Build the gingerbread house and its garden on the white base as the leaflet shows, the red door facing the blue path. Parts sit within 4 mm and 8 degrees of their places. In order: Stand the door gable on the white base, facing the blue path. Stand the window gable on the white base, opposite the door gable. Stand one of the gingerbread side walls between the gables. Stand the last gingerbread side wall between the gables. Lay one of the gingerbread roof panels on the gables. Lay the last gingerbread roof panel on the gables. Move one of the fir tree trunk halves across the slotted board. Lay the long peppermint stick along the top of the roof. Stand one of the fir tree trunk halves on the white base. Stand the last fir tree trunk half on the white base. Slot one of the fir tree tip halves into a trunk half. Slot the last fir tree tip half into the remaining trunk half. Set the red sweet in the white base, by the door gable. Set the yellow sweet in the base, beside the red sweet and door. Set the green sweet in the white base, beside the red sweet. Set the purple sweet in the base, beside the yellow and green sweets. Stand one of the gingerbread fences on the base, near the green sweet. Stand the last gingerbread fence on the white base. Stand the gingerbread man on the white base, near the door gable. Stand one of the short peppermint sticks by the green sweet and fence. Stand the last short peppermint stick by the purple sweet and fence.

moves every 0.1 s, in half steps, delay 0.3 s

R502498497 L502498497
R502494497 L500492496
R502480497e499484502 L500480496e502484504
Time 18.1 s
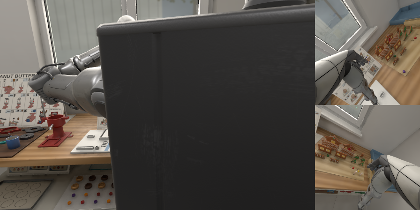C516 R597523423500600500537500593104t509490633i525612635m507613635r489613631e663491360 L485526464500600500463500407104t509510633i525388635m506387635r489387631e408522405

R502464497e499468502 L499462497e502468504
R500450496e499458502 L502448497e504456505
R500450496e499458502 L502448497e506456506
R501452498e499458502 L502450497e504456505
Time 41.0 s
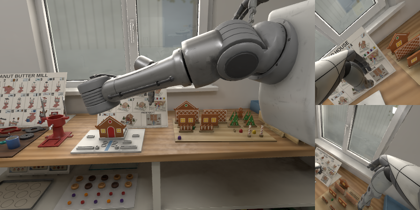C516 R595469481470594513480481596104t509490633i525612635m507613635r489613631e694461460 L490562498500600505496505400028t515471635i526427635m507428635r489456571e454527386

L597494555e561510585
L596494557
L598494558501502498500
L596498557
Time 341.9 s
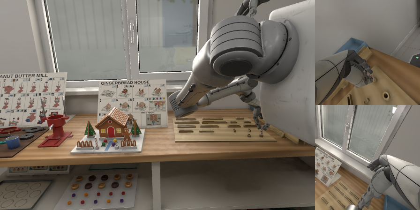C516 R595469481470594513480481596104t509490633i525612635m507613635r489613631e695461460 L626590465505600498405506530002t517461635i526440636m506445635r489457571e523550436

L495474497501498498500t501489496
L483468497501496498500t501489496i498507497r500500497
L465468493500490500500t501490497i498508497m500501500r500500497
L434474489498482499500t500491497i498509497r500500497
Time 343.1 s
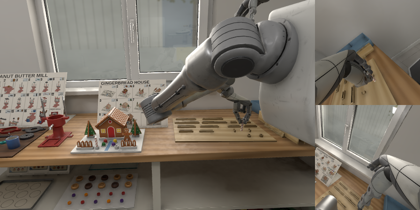C516 R595469481470594513480481596104t509490633i525612635m507613635r489613631e695461460 L593580461510599497401510496000t517458634i526440636m507448634r489455562e487551417

L393494485497468498500t500490497e429486412
L392492487497468498500t500490497e435480410
L393492485494468499500t500490497
L393492485494468499500t500490497
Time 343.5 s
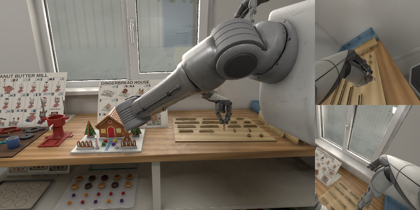C516 R595469481470594513480481596104t509490633i525612635m507613635r489613631e695461460 L569578457513599496405511472000t517458634i526440636m507448634r489454560e470548398

L393494485497470498500t500491496
L393494485497470498500t500491496
L393494485497468498500t500491496
L394492486497468498500t499490497i498509497
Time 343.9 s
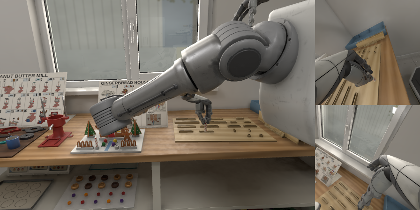C516 R595469481470594513480481596104t509490633i525612635m507613635r489613631e695461460 L546577454516599497414512450000t517458634i526440636m507448634r489453560e457540377

L394492486494468499500t499490497
L393492485494468499500t499490497e481444430
L393492485497468498500t499490497m500500501
L394492483497468498500t499490497
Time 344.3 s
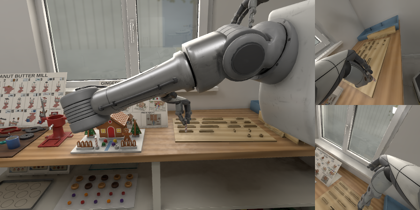C516 R595469481470594513480481596104t509490633i525612635m507613635r489613631e695461460 L525575452518598498427513433000t517458633i526440636m507448634r489453560e450530362

L394492486496468500500t499490497i498510497
L394492486496468500500t499490497m500501500
L394492486497470498500t499490496
L394492483497470498500t499489496i497510496m500502499
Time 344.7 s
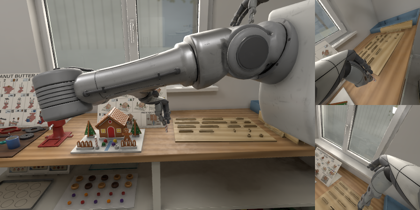C516 R595469481470594513480481596104t509490633i525612635m507613635r489613631e695461460 L502574449521598500446512417000t517458634i526440636m507448635r489453560e447517347

L394492483494468499500t499489496
L395496484494468499500t499489496
L395500484496468500500t499489497
L398512484496468500500t499489497
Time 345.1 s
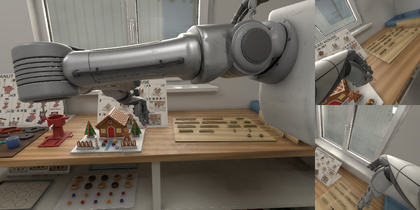C516 R595469481470594513480481596104t509490633i525612635m507613635r489613631e695461460 L478572446523597502467510406000t517458634i527441636m507449635r489453560e447505337

L409526485497472498500t499489496m500501500
L434542489498480499500t499489496
L462548494497488501500t499489496
L486540496t499489496
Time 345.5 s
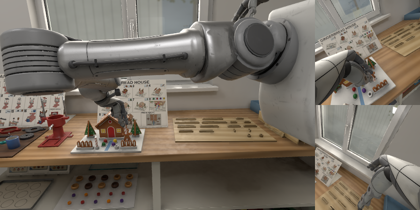C516 R595469481470594513480481596104t509490633i525612635m507613635r489613631e695461460 L455573443524597504490507401000t517458634i527441636m507449634r489453560e448502332

L499526497t499489496
L504514498t499489496
L504506498t499489496
Lt499489497
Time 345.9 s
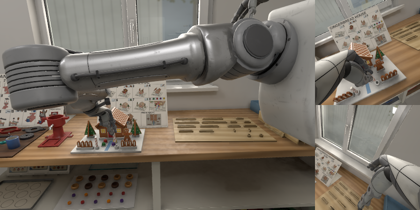C516 R594469481470594513480481596104t509490633i525612635m507613635r489613631e695461460 L445582442525597505500505400000t517458634i527441636m507449635r489453560e448508332

Lt499489497
Lt499489496m500500499
Lt499489496
Lt499489496
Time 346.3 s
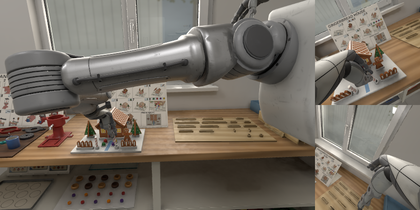C516 R595469481470594513480481596104t509490633i525612635m507613635r489613631e695461460 L445585442525597505500505400000t517458634i527441636m507449635r489453560e448510332

Lt499489496i497510496
L504496498t499492498i497509497m500499501
L505496499t499493498
L505496499t499493498i498509497
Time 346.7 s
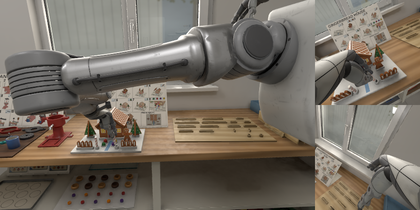C516 R595469481470594513480481596104t509490633i525612635m507613635r489613631e695461460 L445585442525597505500505400000t517458634i527441636m507449634r489453560e448510332

Lt499493498
Lt499492498
Lt499492498
L501498498501500498500t499492498
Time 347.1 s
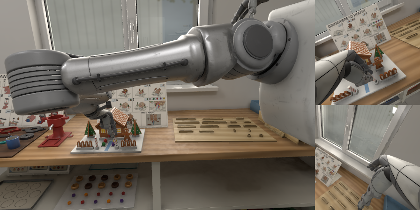C516 R595469481470594513480481596104t509490633i525612635m507613635r489613631e695461460 L446584442525597505500505400000t517458634i526441636m507448635r489453560e448510332

L499502497500500493500t499492497
L499502497500500488500t499492497
L499502497502500489500t499492497
L499502497501500491500t499492497
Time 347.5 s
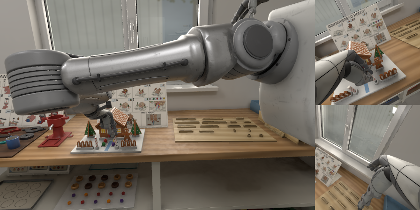C516 R595469481470594513480481596104t509490633i525612635m507613635r489613631e695461460 L446585442526597505500506400000t517458635i527441636m507448635r489453560e448511332

Lt499492497
L502500497499500497500t499492498
L504504498t499493498
L501504498t499492498
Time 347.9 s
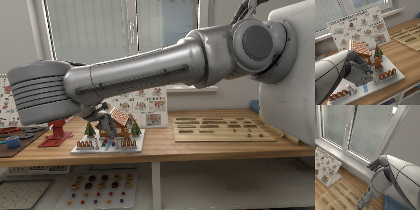C516 R594469481470594513480481596104t509490633i525612635m507613635r489613631e695461460 L445586442533594506501506400000t517458634i527441636m507448635r489453560e449515332

L498502499t499492497
L501500498500500507500t499492497
L511500497500500519500t499492497e493466503
L518502497501500526500t499492497
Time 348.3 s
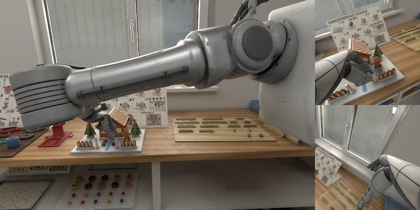C516 R595469481470594513480481596104t509490633i525612635m507613635r489613631e695461460 L445587442534594505501506400000t517458634i527441636m507448635r489453560e449516332

L524506495502500529500t499491497i497509496m500501500
L521510496502500524500t499490497i497510496
L516514496501500514500t499489497
L508516495500500507500t499489497
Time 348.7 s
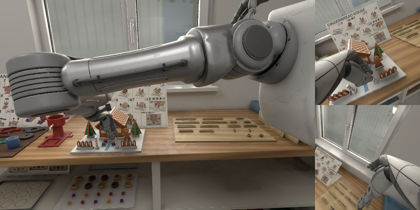C516 R595469481470594513480481596104t509490633i525612635m507613635r489613631e695461460 L446587442523597506500506400000t517458634i527441636m507448635r489453560e448510332

L504512498t501490497i498506498m499504498
L502510497t501490497
hold
hold
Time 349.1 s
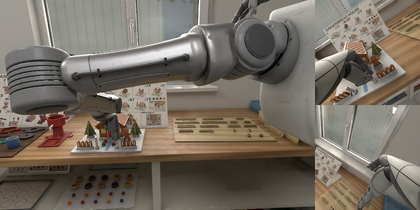C516 R595469481470594513480481596104t509490633i525612635m507613635r489613631e694461460 L448588442511599507499507400000t517456634i527443635m507449635r489453560e448510331

L502498497
L503492495502500501500
L503490495506500506500
L504488493507500511500e506510482
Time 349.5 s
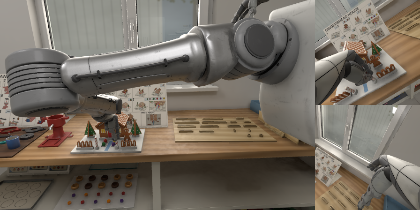C516 R595469481470594513480481596104t509490633i525612635m507613635r489613631e694461460 L448589442510599507499507400000t518455634i526444635m506450634r489453560e448510331

Lt500495498i498505498m501502499
L505494496t500495498
L503498499502500501500t500495498
Lt500494498
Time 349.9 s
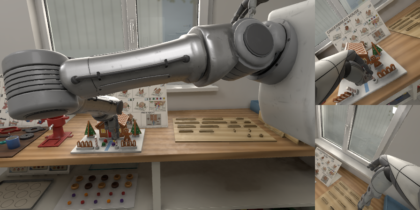C516 R594469481470594513480481596104t509490633i525612635m507613635r489613631e695461460 L448587441506599510499510401000t518455634i527443636m506450634r489453560e449511327

L501498498t500494498
Lt500494498
L502496497501500498500t500494498
L500498496500500493500t500494498
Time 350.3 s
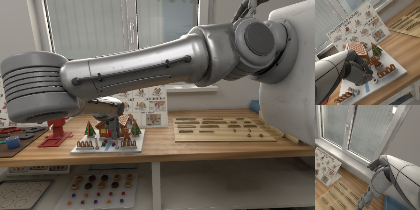C516 R595469481470594513480481596104t509490633i525612635m507613635r489613631e695461460 L448587441505599511499511401000t518455634i527442636m507450634r489453560e450511327

L498500496500500488500t500494498
L497500498499500486500t500494498
L494498499498500487500t500494498
L495498497500500488500t500494498
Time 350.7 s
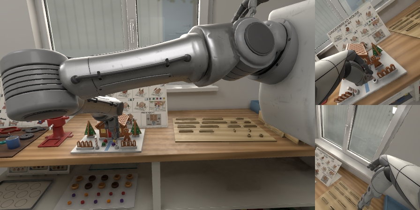C516 R595469481470594513480481596104t509490633i525612635m507613635r489613631e695461460 L448587441507599511499511401000t518455634i527442636m507450634r489453560e449510328

L496498495500500488500t500494498i498506498e496490514
L496498495499500490500t500494498
L497498498501500491500t500494498
L498498499501500491500t500495498e500514504
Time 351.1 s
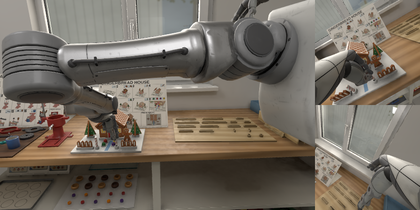C516 R594469481470594513480481596104t509490633i525612635m507613635r489613631e695461460 L447587441517598510500511401000t518455634i527442636m507450634r489453560e448503331

L499498497500500493500t500495498
L499498497499500495500t500495498
L502498497499500495500t500494498
L501500498t500494498
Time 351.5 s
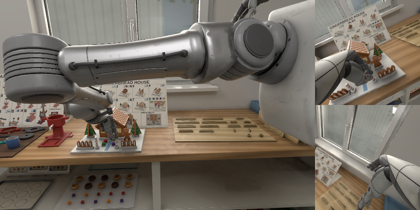C516 R595469481470594513480481596104t509490633i525612635m507613635r489613631e695461460 L446588440525596511501511401000t518455634i527442636m507450634r489453560e448504332

L501504498t500494498
L499504497t500494498
L499502497501500503500t500494498
L504500498502500513500t500494498
